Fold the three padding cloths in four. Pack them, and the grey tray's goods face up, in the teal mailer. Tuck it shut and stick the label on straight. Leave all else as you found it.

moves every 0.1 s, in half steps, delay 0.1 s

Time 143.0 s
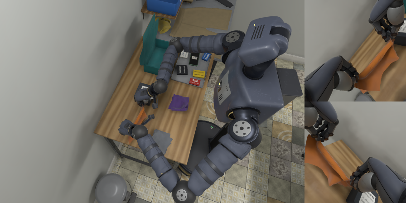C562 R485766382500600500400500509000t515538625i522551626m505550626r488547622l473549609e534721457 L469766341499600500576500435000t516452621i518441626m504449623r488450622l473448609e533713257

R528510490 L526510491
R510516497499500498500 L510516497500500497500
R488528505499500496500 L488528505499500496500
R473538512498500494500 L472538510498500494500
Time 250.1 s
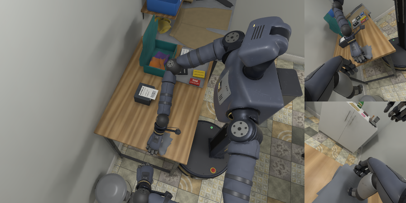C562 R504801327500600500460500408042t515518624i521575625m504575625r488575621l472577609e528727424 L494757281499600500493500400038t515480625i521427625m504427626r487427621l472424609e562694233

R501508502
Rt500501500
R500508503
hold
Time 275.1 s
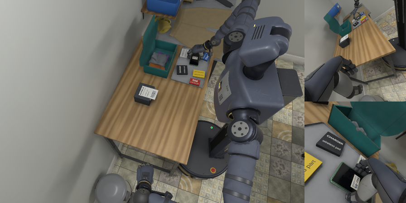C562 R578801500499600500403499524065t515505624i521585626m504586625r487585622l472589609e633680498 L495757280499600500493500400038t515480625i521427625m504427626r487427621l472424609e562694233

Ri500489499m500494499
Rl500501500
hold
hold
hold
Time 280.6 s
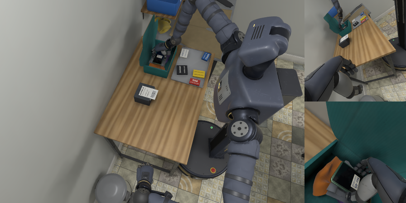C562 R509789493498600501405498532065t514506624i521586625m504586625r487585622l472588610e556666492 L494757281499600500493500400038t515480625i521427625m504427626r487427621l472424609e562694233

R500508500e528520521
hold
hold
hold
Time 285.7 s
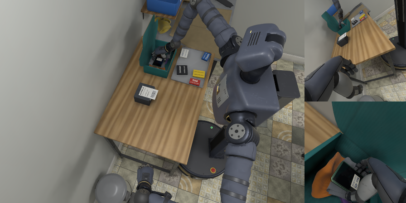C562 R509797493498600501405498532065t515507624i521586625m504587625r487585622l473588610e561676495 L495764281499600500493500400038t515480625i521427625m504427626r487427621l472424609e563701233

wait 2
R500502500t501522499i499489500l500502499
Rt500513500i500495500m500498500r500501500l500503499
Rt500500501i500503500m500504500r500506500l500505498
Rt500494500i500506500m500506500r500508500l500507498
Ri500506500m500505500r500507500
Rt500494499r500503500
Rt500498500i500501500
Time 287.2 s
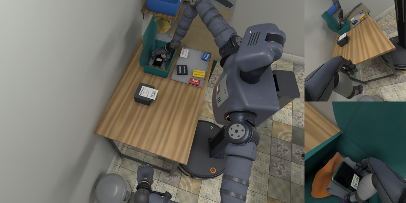C562 R509797493498600501405498532078t515501625i521593625m504593625r487593622l473595607e560676495 L494764281499600500493500400038t515480625i521427625m504427626r487427621l472424609e563701233

R500470500e499470493
R500452500e500452487
R500440500e501440483
R502436499500496500500e503434479
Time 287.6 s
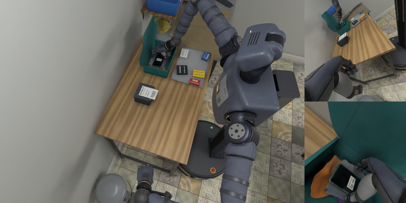C562 R509786493498600501405498531078t515501625i521593625m504593625r487593622l473595607e561667493 L494764281499600500493500400038t515480625i521427625m504427626r487427621l472424609e563701233

R503436497500490500500e502434475
R512436498500488497500e515436477
R516438497500488497500e532442488
R516450497499490498500e537458497
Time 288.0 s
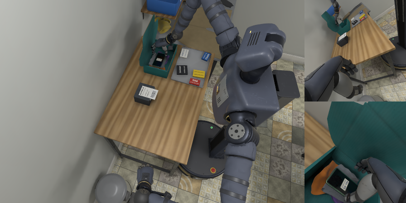C562 R511773493499600501403499523078t515501625i521593625m504593625r487593622l473595607e565653489 L494764281499600500493500400038t515480625i521427625m504427626r487427621l472424609e563701233

R513466497499492498500e531472500
R507484499
hold
hold
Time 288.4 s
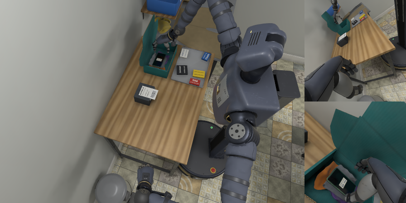C562 R513770493500600500402500521078t515501625i521593625m504593625r487593622l473595607e569649489 L495764281499600500493500400038t515480625i521427625m504427626r487427621l472424609e563701233

R500500500
R502498499500498500500t500495500i500505500m500505500r500505500l499504498
R506498498500494500500t500493500i500507500m500507500r500507500l499506498
R510498497500488500500
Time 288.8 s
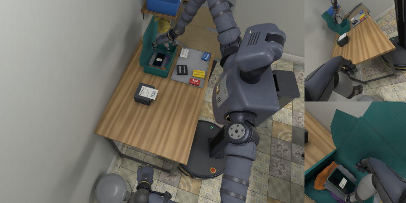C562 R513769492500600500402500519087t515496625i521598625m504597625r487598622l472598605e570649489 L494764281499600500493500400038t515480625i521427625m504427626r487427621l472424609e563701233

R516498494500482500500l500502499
R522496492500476500500
R526496491500470500500
R531496490500466500500
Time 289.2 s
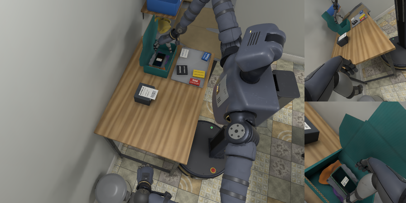C562 R518769490500600500400500498092t515494625i521600625m504600625r487600622l472599605e581652494 L494764281499600500493500400038t515480625i521427625m504427626r487427621l472424609e563701233

R532498488500464500500
R531498487500464500500
R529498488499464498500
R528500487499464498500e582562520
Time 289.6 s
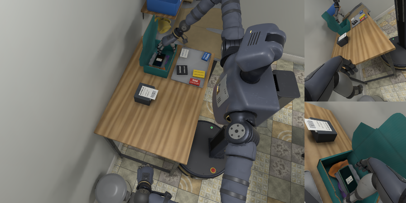C562 R524768488500600500403500475092t515494625i521600625m504600625r487600622l472599605e602663501 L494764281499600500493500400038t515480625i521427625m504427626r487427621l472424609e562701233

R527500485500462500500
R527498485500464500500
R527498485500464500500
R528498487500464500500
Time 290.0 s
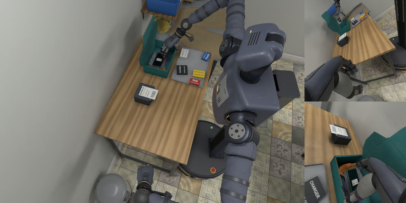C562 R531768484500600500415500447092t515494625i521600625m504600625r487600622l472599605e611671503 L494764281499600500493500400038t515480625i521427625m504427626r487427621l472424609e563701233

R528498487500464500500
R528502487500464500500
R530506485500462500500
R530508485500464500500
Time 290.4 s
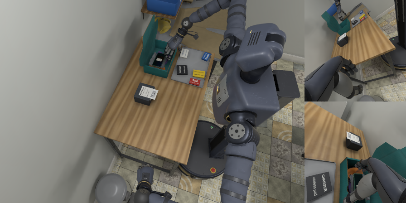C562 R536769482499600500431500428092t515494625i521600625m504600625r487600622l472599605e614673503 L495764281499600500493500400038t515480625i521427625m504427626r487427621l472424609e563701233

R530512485499464498500
R530514485499464498500
R530518485500464500500
R528520487500464500500
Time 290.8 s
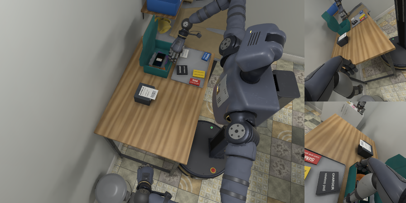C562 R543772478500600500452500412092t515494625i521600625m504600625r487600622l472599605e613676503 L494764281499600500493500400038t515480625i521427625m504427626r487427621l472424609e563701233

R527524485500464500500
R527526488500464500500
R527530488502464499500
R525534489502464499500
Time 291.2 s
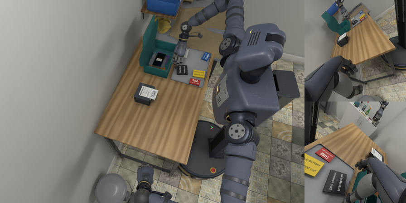C562 R549778475500600500481500402092t515494625i521600625m504600625r487600622l472599605e611680504 L494764281499600500493500400038t515480625i521427625m504427626r487427621l472424609e563701233

R523550491499470498500
R523566493497476500500
R516576497497484500500
R509574498497490500500
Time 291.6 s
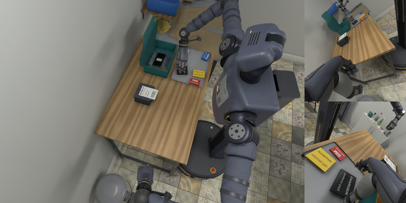C562 R553793474500600498497498400092t515494625i521600625m504600625r487600622l472599605e606689506 L494764281499600500493500400038t515480625i521427625m504427626r487427621l472424609e563701233

R502558499
R502538499
R500518500
hold
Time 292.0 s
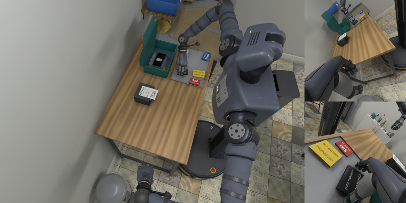C562 R553800474500600498498498400092t515494625i521600625m504600625r487600622l472599605e602695506 L494764281499600500493500400038t515480625i521427625m504427626r487427621l472424609e563701233

hold
hold
R500502500
R500504500
hold
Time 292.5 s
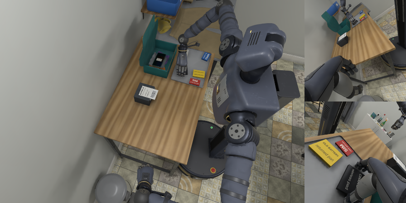C562 R553800474500600498498498400092t515494625i521600625m504600625r487600622l472599605e602695506 L494764281499600500493500400038t515480625i521427625m504427626r487427621l472424609e563701233

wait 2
Rt500503500i500495500m500495500r500496500l500495502
hold
Rt500503500i500495500m500495500r500496500l500495502
Rt500503499i500495500m500495500r500496500l500494501
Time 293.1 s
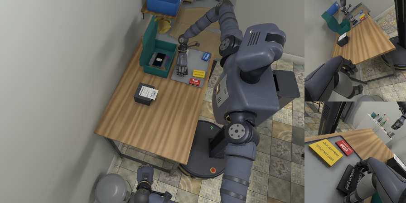C562 R553800474500600498498498400084t515497625i521595625m504596625r487597622l473591608e602695506 L494764281499600500493500400038t515480625i521427625m504427626r487427621l472424609e563701233

Rt500503500i500495500m500495500r500496500l500495501
Rt500503500i500495500m500495500r500496500l500497500
Rt499500500i500499500m500495500r500496500l499501499
Rt500506501i500498501m500499500r500494500l499506498
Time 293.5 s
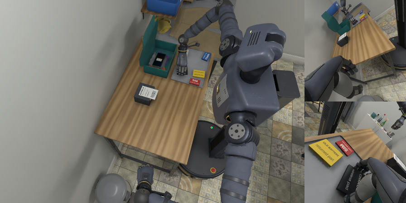C562 R553800474500600498498498400078t515498624i521591625m504591625r487592622l474582611e602695506 L494764281499600500493500400038t515480625i521427625m504427626r487427621l472424609e563701233

Rt500512501i500496501m500499500l499506498
Rt500518501i500492500m500498500r500499500
hold
Rt500515501
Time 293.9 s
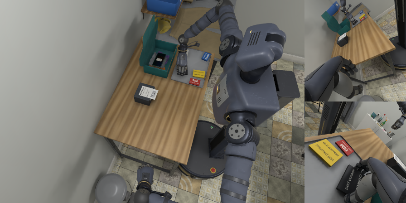C562 R553800474500600498498498400075t516501625i521590625m504591625r487591622l474585610e602695506 L494764281499600500493500400038t515480625i521427625m504427626r487427621l472424609e563701233

Rm500497500
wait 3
R500490500
R500478500
R500464500
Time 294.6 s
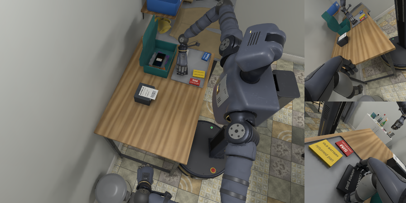C562 R553797474500600498498498400075t516501625i521590625m504591625r487591622l474585610e603694506 L494764281499600500493500400038t515480625i521427625m504427626r487427621l472424609e563701233

R497452500
R493440501500504500500
R488434502
R483440504500506500500
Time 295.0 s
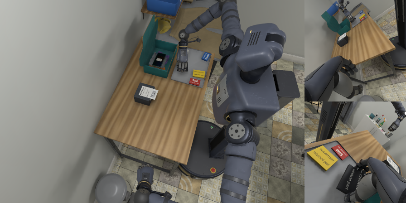C562 R552786474500600498497498400075t516501625i521590625m504591625r487591622l473585610e607686505 L494764281499600500493500400038t515480625i521427625m504427626r487427621l472424609e563701233

R475450508500508500500
R462460511497510500500
R448466516497512500500
R437472519497512500500t499513500r501498500
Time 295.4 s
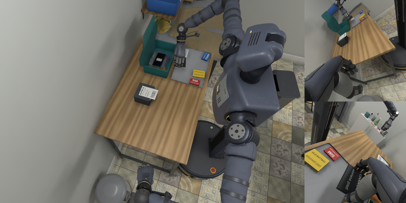C562 R542776477500600497488497401075t516501625i521590625m504591625r487591622l473585610e607685505 L495764281499600500493500400038t515480625i521427625m504427626r487427621l472424609e563701233

R433476520497512500500
R432484519496512501500
R433494520496512501500
R432500521496512501500
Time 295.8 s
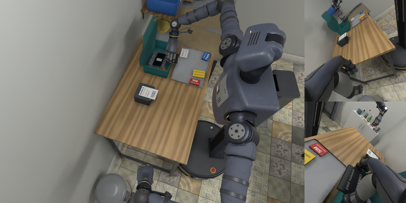C562 R528773481499600494479494402075t515501625i521590625m504591625r488591622l473585610e601693506 L494764281499600500493500400038t515480625i521427625m504427626r487427621l472424609e563701233

R429504521497510503500
R430508520497510503500
R437510519496510501500
R448516516497508500500
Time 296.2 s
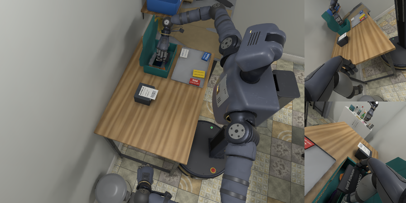C562 R513775486498600490472490404075t515501625i521590625m504591625r488591622l473585610e592703505 L494764281499600500493500400038t515480625i521427625m504427626r487427621l472424609e563701233

R459524511498508501500
R471544506498506501500
R480560507497504503500
R490564503
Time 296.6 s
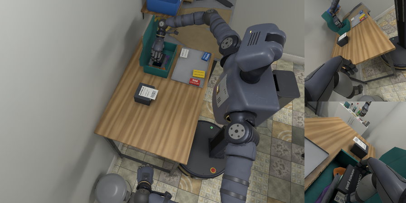C562 R508784487497599489469488406075t515501625i521590625m504591625r488591622l473585610e585712502 L495764281499600500493500400038t515480625i521427625m504427626r487427621l472424609e563701233

R496554501
R500540500
R500526500
R500512500t501514501m501496500r500498500
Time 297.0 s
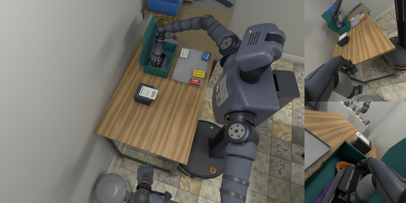C562 R507794487496599488469488406075t515501625i521590625m504591625r488591622l473586610e582717500 L494764281499600500493500400038t515480625i521427625m504427626r487427621l472424609e563701233

R500502500
hold
hold
R500504500
R500506500
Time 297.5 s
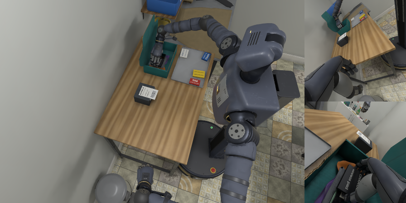C562 R507794487496599489469488406075t516501625i521590625m504591625r488591622l473586610e582717500 L494764281499600500493500400038t515480625i521427625m504427626r487427621l472424609e563701233

R500508500
R500506500
R500504500
R502504499
